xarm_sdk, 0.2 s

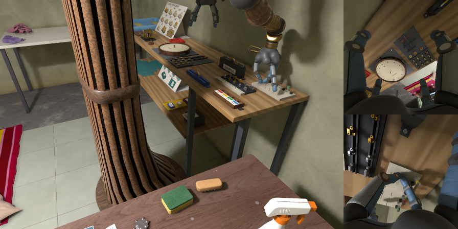R 676 -203 934, 0 0 -100, 89 -46 0, 0, tips 0 -9 179, 146 0 157, 0 10 179, -146 0 158. L 663 337 1144, 0 0 -100, 0 -100 0, 195, tips 0 110 179, 110 0 179, 0 -110 179, -110 0 179. Base. Camera -324 -927 1447, 42 72 -55, 87 -50 0
right.set_servo_cartesian([675.8, -203.2, 933.9, 179.9, -0.1, 62.6])
right.set_gripper_position(0)
right.move_thumb(0.0, -9.2, 179.3)
right.move_index(145.8, 0.1, 157.3)
right.move_middle(0.1, 9.9, 179.4)
right.move_ring(-145.7, 0.0, 157.9)
left.set_servo_cartesian([663.1, 337.2, 1144.5, -179.9, 0.1, 0.0])
left.set_gripper_position(850)
left.move_thumb(0.0, 109.7, 178.8)
left.move_index(109.8, 0.0, 178.8)
left.move_middle(0.0, -109.8, 178.8)
left.move_ring(-109.9, 0.0, 178.8)
base.move(0.0, 0.0, 0.0)

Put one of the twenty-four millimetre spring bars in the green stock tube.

right.set_servo_cartesian([676.4, -203.2, 946.7, 179.9, -0.2, 62.6])
right.move_thumb(0.0, -6.6, 177.4)
right.move_index(141.8, 0.1, 161.3)
right.move_middle(0.1, 6.3, 177.3)
right.move_ring(-142.7, 0.0, 160.9)
left.set_servo_cartesian([663.0, 337.3, 1144.5, -179.9, 0.1, 0.0])
base.move(-0.1, -0.1, 0.0)
